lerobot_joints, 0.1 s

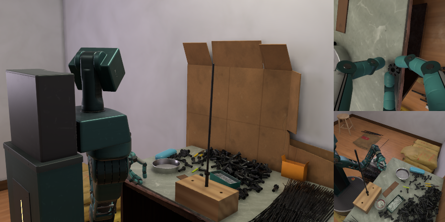R joints -66 32 111 -88 -104 -142, 411 264 741, 53 -30 -79, -68 40 -61, 21, tips 0 -17 151, 17 10 152, -17 10 152. Torso joints 326. Camera -410 -768 1303, 67 71 -19, 73 -68 2
{"j1.pos": -66.2, "j2.pos": 32.4, "j3.pos": 111.3, "j4.pos": -87.5, "j5.pos": -103.7, "j6.pos": -142.1, "grip.pos": 14, "thumb_x.pos": 0.0, "thumb_y.pos": -17.2, "thumb_z.pos": 150.5, "index_x.pos": 17.0, "index_y.pos": 9.8, "index_z.pos": 151.8, "middle_x.pos": -17.1, "middle_y.pos": 9.9, "middle_z.pos": 151.8, "t1.pos": 325.6}

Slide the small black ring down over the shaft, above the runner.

{"j1.pos": -66.2, "j2.pos": 32.4, "j3.pos": 111.3, "j4.pos": -87.6, "j5.pos": -103.7, "j6.pos": -142.1, "grip.pos": 24, "thumb_x.pos": 0.0, "thumb_y.pos": -26.1, "thumb_z.pos": 152.8, "index_x.pos": 23.2, "index_y.pos": 13.9, "index_z.pos": 152.8, "middle_x.pos": -23.2, "middle_y.pos": 13.9, "middle_z.pos": 152.7, "t1.pos": 325.6}
